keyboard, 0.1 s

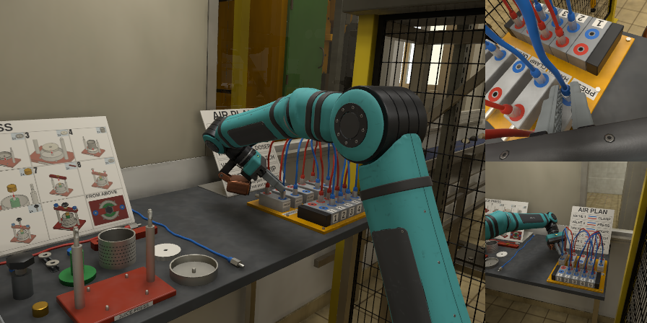R 121 321 1096, 78 63 -3, -6 3 -100, 12. Base. Camera 402, 1 22 97, 100 -4 0

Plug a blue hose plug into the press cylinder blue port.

> x12
